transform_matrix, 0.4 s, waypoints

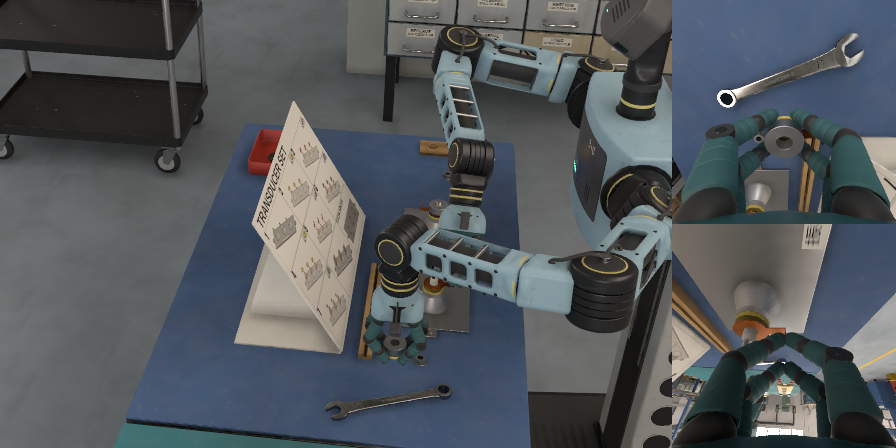R 358 144 78, 10 55 -83, -99 9 -6, 0, tips 19 -5 130, 19 8 131, -19 6 130, -19 -6 130. L 472 329 73, 0 0 -100, 99 -10 0, 11, tips 19 14 129, 19 -14 130, -19 -16 130, -19 16 130. Base. Camera 565 1517 1164, 1 -82 -58, -100 -2 2
right matrix: -0.045 -0.994 0.096 0.358 -0.832 0.090 0.548 0.144 -0.553 -0.056 -0.831 0.078; gripper: 0.000; thumb: 0.019 -0.005 0.130; index: 0.019 0.008 0.131; middle: -0.019 0.006 0.130; ring: -0.019 -0.006 0.130
left matrix: 0.100 0.995 0.000 0.472 0.995 -0.100 0.001 0.329 0.001 -0.001 -1.000 0.073; gripper: 0.011; thumb: 0.019 0.014 0.129; index: 0.019 -0.014 0.130; middle: -0.019 -0.016 0.130; ring: -0.019 0.016 0.130
base: 0.000 0.000 0.000

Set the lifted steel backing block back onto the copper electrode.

right matrix: -0.045 -0.994 0.097 0.358 -0.831 0.091 0.548 0.144 -0.554 -0.056 -0.831 0.072; thumb: 0.018 -0.001 0.128; index: 0.022 0.001 0.127; middle: -0.019 0.000 0.127; ring: -0.019 0.001 0.127
left matrix: 0.100 0.995 0.000 0.472 0.995 -0.100 0.003 0.329 0.003 -0.001 -1.000 0.073; gripper: 0.000; thumb: 0.019 0.010 0.128; index: 0.019 -0.005 0.126; middle: -0.019 -0.006 0.126; ring: -0.019 0.005 0.126
